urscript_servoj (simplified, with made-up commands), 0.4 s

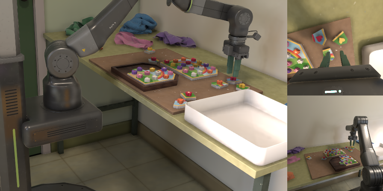R joints 18 56 46 0 79 -9, 677 -265 82, -1 0 -100, -16 -99 0, 32. Torso joints 366. Base. Camera -519 -1417 632, 52 77 -38, 84 -54 4
servoj([0.3090, 0.9706, 0.8083, 0.0007, 1.3702, -0.1514])
rq_move(182)
set_torso([0.366])
set_base([0.000, 0.000, 0.0000])

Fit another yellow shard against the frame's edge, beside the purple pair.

servoj([0.3446, 1.0990, 0.6183, 0.0037, 1.4211, -0.0609])
set_base([0.000, 0.000, 0.0003])
